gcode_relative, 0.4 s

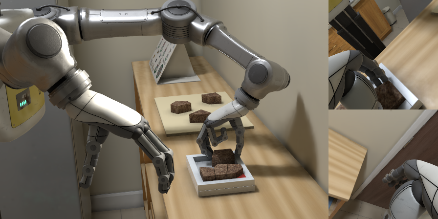R 473 -481 1089, 0 0 -100, 100 0 0, 104, tips 9 -10 133, 25 112 135, 7 113 135, -11 113 131. L 596 93 900, 1 0 -100, 100 -1 1, 55, tips 12 -13 134, 26 -84 136, 7 -85 136, -11 -46 60. Base. Camera 654 -1204 1427, -15 94 -30, 99 14 -6

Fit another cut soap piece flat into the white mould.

T1 G91 G1 X0.1 Y-0.7 Z-0.3
T2 G91 G1 X-33.2 Y37.1 Z32.0 A0.2 B0.0 C10.3 S74.0
T2 M100 (thumb) -0.8 5.7 0.1
T2 M100 (index) 0.0 -11.0 0.0
T2 M100 (middle) 0.0 -10.0 0.0
T2 M100 (ring) 0.0 3.1 9.7
